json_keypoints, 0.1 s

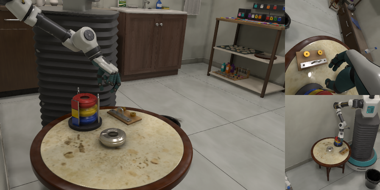R 195 -352 653, -7 -8 -99, 100 2 -7, 29, tips 15 25 124, 24 70 125, 6 68 125, -10 40 66, -21 39 59. Base. Camera 374 -1310 1030, -3 92 -38, 100 6 6
{"arm": {"points": [203.8, -342.7, 772.7, 171.0, -352.6, 655.1, 219.8, -351.5, 651.6], "thumb": [15.1, 25.2, 124.1], "index": [23.6, 70.0, 125.3], "middle": [6.4, 68.5, 125.2], "ring": [-9.7, 40.5, 66.2], "little": [-20.8, 39.1, 59.3]}, "base": [0.0, 0.0, 0.000]}

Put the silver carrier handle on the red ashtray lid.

{"arm": {"points": [215.5, -336.0, 768.8, 188.0, -349.6, 650.3, 234.2, -337.4, 647.9], "thumb": [15.6, 28.7, 123.1], "index": [23.6, 66.8, 124.8], "middle": [6.3, 67.4, 125.1], "ring": [-9.7, 40.5, 65.2], "little": [-21.4, 39.1, 59.9]}, "base": [0.0, -0.2, 0.000]}
